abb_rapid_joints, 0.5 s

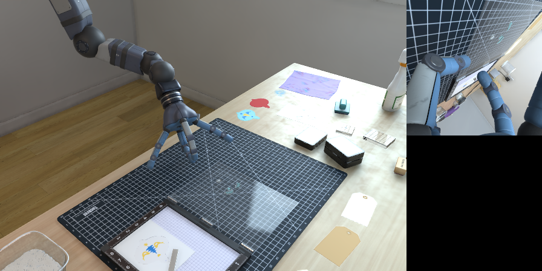R joints -27 13 73 47 -37 12, 512 34 54, 70 -29 -65, 53 -38 76, 20, tips 0 -18 146, 114 0 129, 0 17 147, -114 0 129. Torso joints 684. Base. Camera 1018 -542 634, -53 64 -56, 77 64 1
MoveAbsJ [-26.5,12.7,73.0,46.7,-37.3,12.5], vmax, fine, tool0;
g_MoveTo 19.6;
Set_thumb [0.0,-18.3,146.4];
Set_index [114.1,0.0,129.3];
Set_middle [-0.1,17.3,146.8];
Set_ring [-114.1,0.0,129.5];
Set_torso [684.0];
Set_base [0.0,0.0,0.0];

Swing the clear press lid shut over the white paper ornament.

MoveAbsJ [-27.5,20.8,52.9,47.1,-28.1,21.6], vmax, fine, tool0;
g_MoveTo 19.8;
Set_thumb [0.0,-17.8,146.4];
Set_index [114.6,0.0,128.6];
Set_middle [-0.1,18.0,146.7];
Set_ring [-114.2,0.0,129.4];
Set_base [0.2,0.2,0.0];
